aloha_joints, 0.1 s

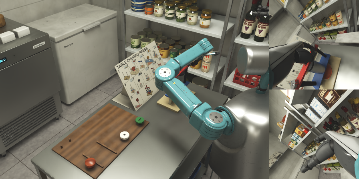R joints 93 43 -7 126 35 -106 120, 499 -316 547, 86 50 3, 50 -86 -2, 96, tips 15 -12 123, 21 106 124, 4 106 125. L joints 114 16 -78 94 66 -93 71, 560 12 232, 0 0 -100, -100 8 0, 0, tips 33 -78 95, 29 -103 123, 6 -41 64. Torso joints 210. Base. Camera -437 817 991, 74 -33 -59, -41 -91 0
[1.988, 0.280, -1.356, 1.647, 1.160, -1.628, 1.235, 0.00, 0.033, -0.078, 0.095, 0.029, -0.103, 0.123, 0.006, -0.041, 0.064, 1.629, 0.744, -0.128, 2.207, 0.607, -1.856, 2.090, 1.00, 0.015, -0.012, 0.123, 0.021, 0.106, 0.124, 0.004, 0.106, 0.125, 0.210, 0.000, 0.000, 0.000]

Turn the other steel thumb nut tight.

[1.984, 0.293, -1.355, 1.642, 1.157, -1.623, 1.220, 0.00, 0.033, -0.079, 0.094, 0.029, -0.109, 0.122, 0.006, -0.041, 0.064, 1.628, 0.743, -0.130, 2.206, 0.606, -1.854, 2.090, 1.00, 0.015, -0.012, 0.123, 0.021, 0.106, 0.124, 0.004, 0.106, 0.125, 0.210, 0.000, 0.000, 0.000]
